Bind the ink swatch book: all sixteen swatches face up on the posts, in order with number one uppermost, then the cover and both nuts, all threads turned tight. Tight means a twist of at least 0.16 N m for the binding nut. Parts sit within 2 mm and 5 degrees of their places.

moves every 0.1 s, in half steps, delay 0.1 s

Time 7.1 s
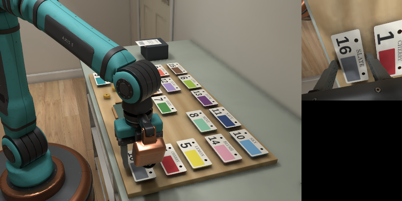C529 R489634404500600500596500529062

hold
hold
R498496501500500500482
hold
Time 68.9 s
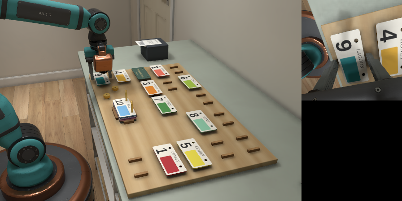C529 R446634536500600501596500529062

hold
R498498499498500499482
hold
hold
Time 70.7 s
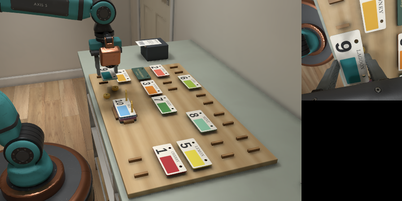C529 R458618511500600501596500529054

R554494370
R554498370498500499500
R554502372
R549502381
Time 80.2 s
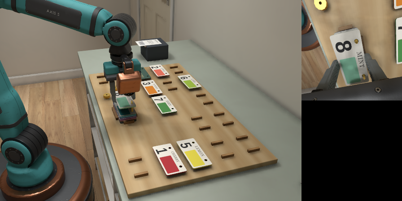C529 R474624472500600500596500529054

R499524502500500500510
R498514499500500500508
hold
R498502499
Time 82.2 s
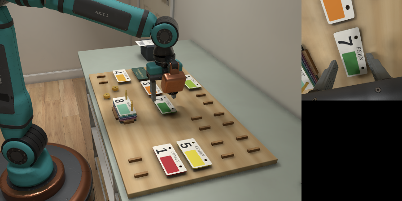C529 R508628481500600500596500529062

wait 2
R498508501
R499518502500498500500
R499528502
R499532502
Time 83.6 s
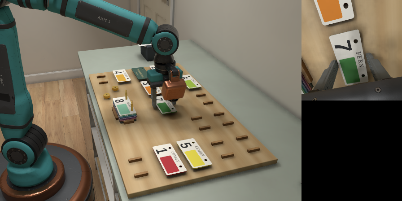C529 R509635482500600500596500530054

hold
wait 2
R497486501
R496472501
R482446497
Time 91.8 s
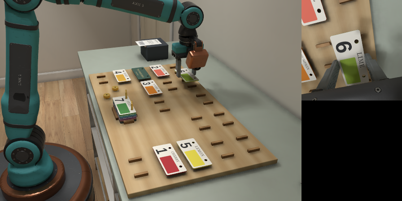C529 R530624522500600501595499530054

R400462410
R395474407
R393482406
R394488404
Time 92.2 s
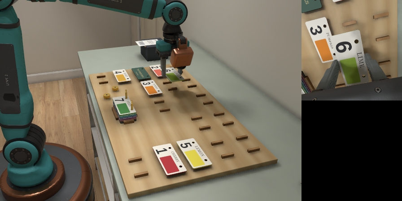C529 R515618508501600501595499530054

R396494405
R396496405
R395498407497502501500
R393498406
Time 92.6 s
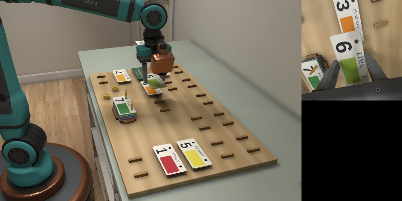C529 R496618491501600501596499530054

R395500407
R403500414
R414500424
R436500443
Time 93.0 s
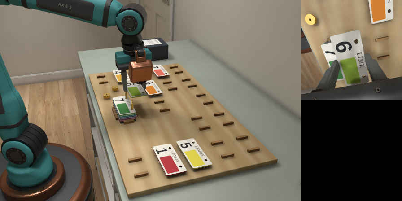C529 R480618477500600500596500529054

R453500461
R475500478
R486498490
hold
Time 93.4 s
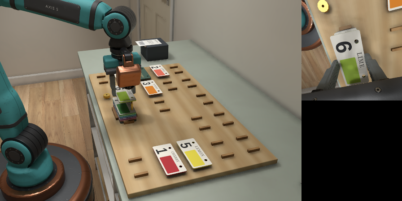C529 R475618471500600500596500529054

hold
hold
R499502502
R499508502500498500500
R499518502
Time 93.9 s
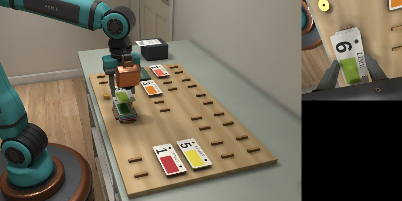C529 R474619472500600500596500529054

R498526501
R497534501
R497538501
R499536502
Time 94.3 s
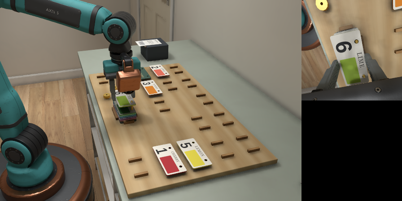C529 R474624472500600500595500530054

R497530501500500500510
R500518500500500500508
R498508499
hold
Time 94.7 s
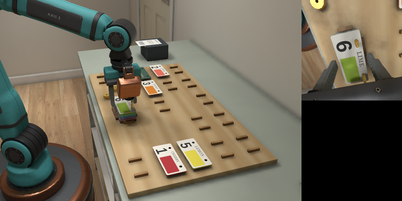C529 R474628472500600500595500530062

hold
hold
R498486499
R501476496
R519472479
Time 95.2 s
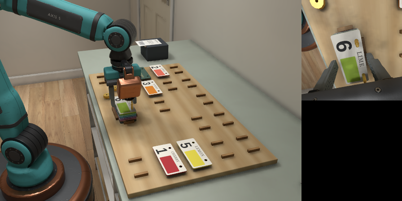C529 R474627472500600500595501530062

R539478456
R564488428
R581496408
R590498398
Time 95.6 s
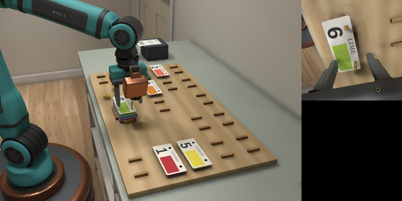C529 R483624462499600500595501530062

R593500395
R591502394499500497500
R591504394
R592506394
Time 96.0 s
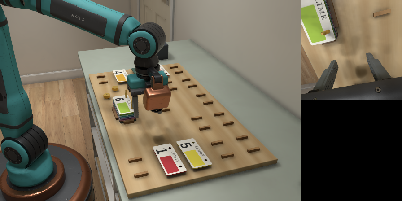C529 R496624448500600500595500530062

R594508393
R594510393
R593510395
R585510403
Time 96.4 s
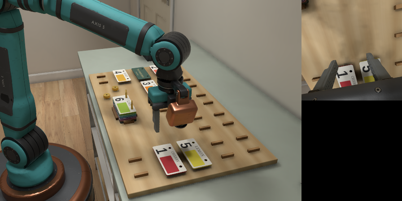C529 R514626428500600500595500530062

R575510414
R556508436
R539504456
R522500477
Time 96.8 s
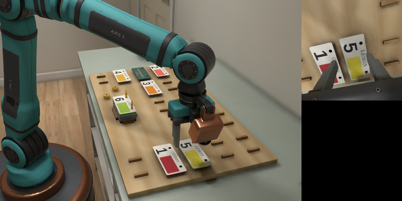C529 R524628417500600500595500530062

hold
hold
hold
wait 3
R499498504
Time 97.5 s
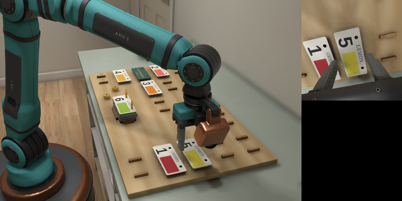C529 R526628415500600500595500530062

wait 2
R499506504502500501500
R499516504
R501528504502502501500
R501532504
R499526502
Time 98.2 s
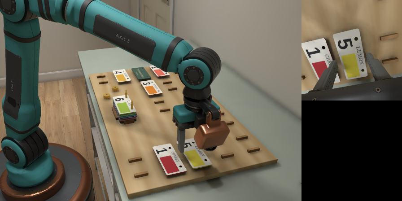C529 R526631415500600501596500529062

R499516502
R498506501
hold
hold
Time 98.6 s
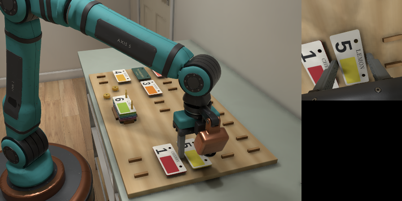C529 R526634415500600501596500529062

R498498501500500500482
hold
hold
R499498502
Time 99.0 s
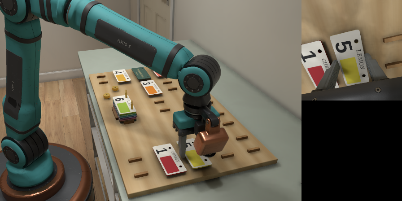C529 R526635415500600501596500529054

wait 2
R499484502
R496468505
R482444520
R463428539
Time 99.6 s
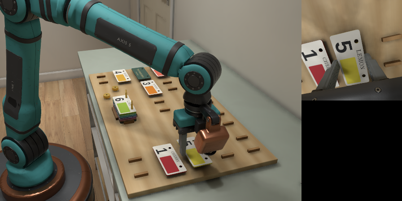C529 R525631416500600501596500529054

R441426566
R422436585
R411450601
R404462605
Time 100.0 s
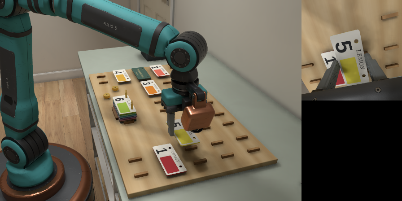C529 R515621427500600500596500529054

R402474608
R400484610
R400492610500500500500
R400496610
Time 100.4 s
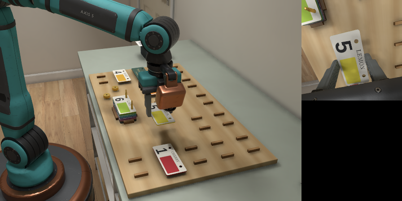C529 R501618442500600500596500529054

R400498610
R401498608
R407500601
R417500590
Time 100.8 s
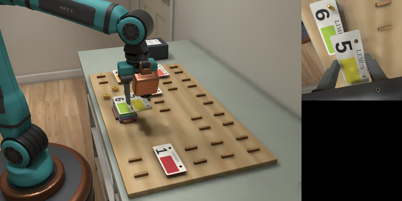C529 R483618462500600500596500529054

R436500568
R455500547
R473500527
hold
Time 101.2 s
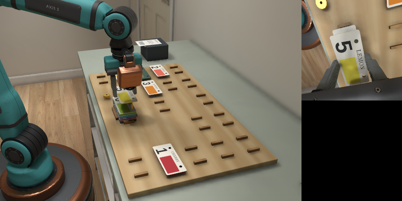C529 R475618471500600500596500529054

R494498505
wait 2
R498502499
R498506499
R498516499
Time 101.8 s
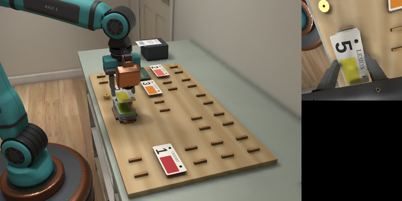C529 R474618472500600500596500529054

R499524502
R499532502
R499534502498498499500
R498532499
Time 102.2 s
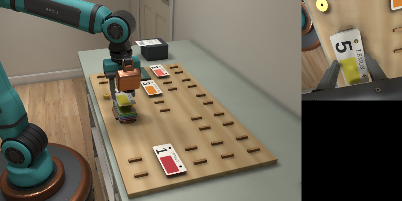C529 R475622472500600500596500529054

R498528499500498500510
R498518499500500500508
hold
hold
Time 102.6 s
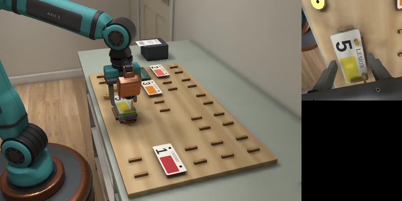C529 R475627472500600500595500530062

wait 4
R498498499
hold
hold
R497486501
R498474508
R493472536
